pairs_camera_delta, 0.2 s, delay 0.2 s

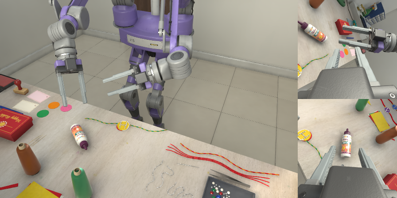R -244 8 762, 19 98 -4, -84 14 -52, 52. L -130 -40 758, -95 28 14, -31 -93 -21, 35. Camera 598, 1 -79 -61

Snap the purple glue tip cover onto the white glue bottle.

done
